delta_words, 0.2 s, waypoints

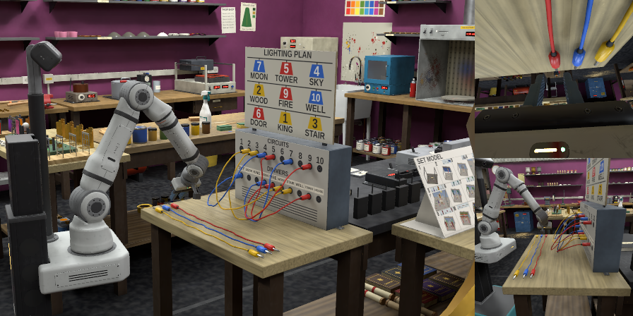R -242 685 2354, -42 71 57, -80 0 -60, 30. Base. Camera 1587, 0 22 98, 100 0 0

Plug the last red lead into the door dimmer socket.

R down 7 tipaway 0 B500500500
